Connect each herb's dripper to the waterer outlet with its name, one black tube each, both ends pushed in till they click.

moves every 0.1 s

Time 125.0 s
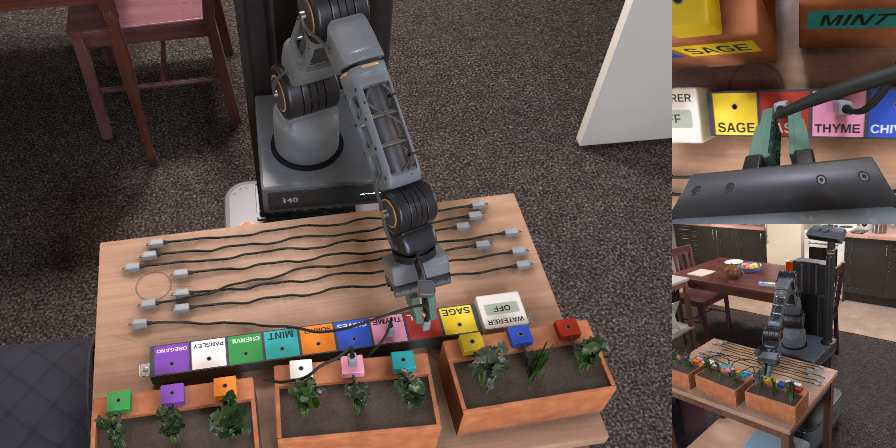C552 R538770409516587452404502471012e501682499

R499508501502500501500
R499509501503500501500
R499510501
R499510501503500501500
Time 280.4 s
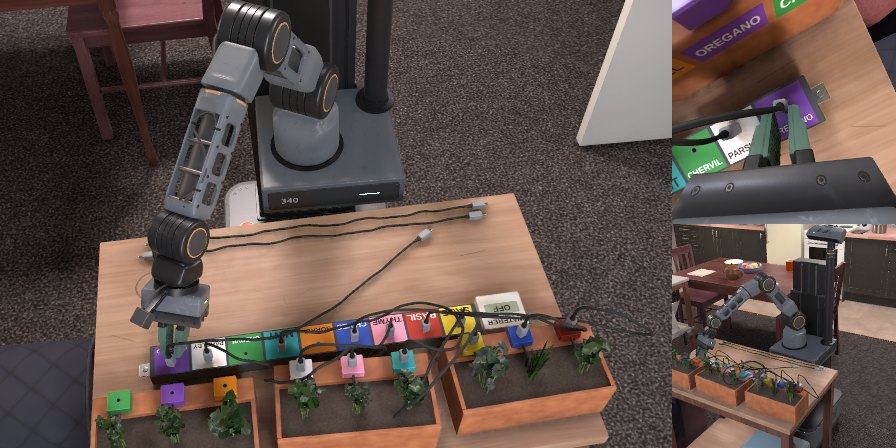C552 R437771394488585448401497517012e470689490

R500500500
hold
hold
R500501500500500500512
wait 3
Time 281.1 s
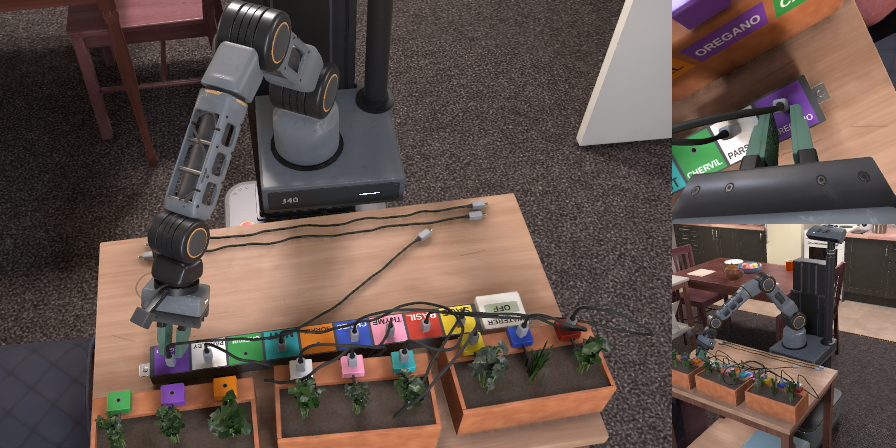C552 R437771394488584448401497517020e470689490

hold
hold
R501495502
R502487505
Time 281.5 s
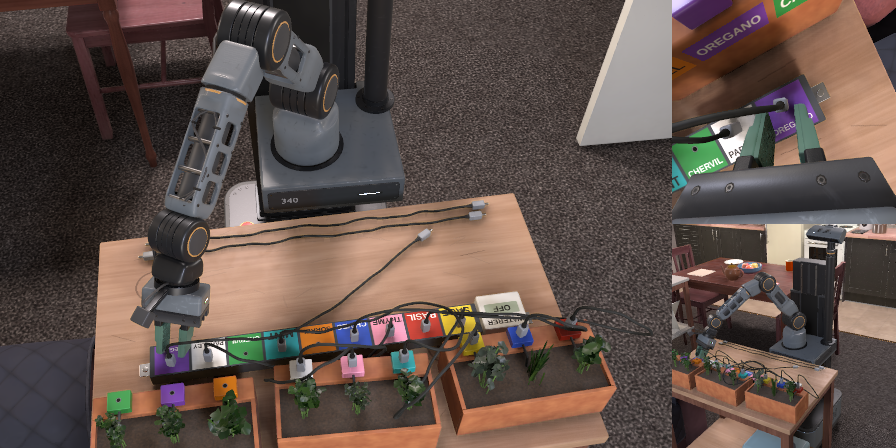C552 R437770394488584448401497517024e470688490

R503478509
R504472512501500499500
R507464515504502497500
R510457518508504495500
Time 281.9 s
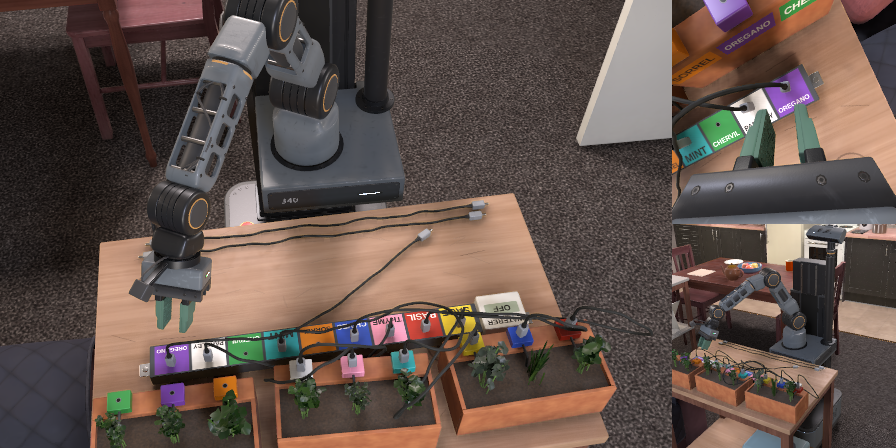C552 R439757400490587451402499519024e473684497

R515454521512505493500
R520456523515506492500
R527461524516507490500
R533467525517507490500
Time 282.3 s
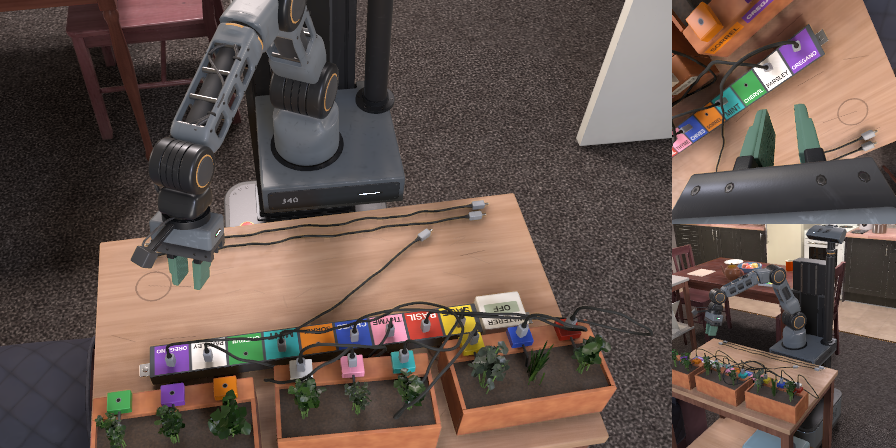C552 R448739409497595470404506528024e477680504

R538475526517507490500
R543484525517507490500
R547493524517507489500
R548499523517507489500
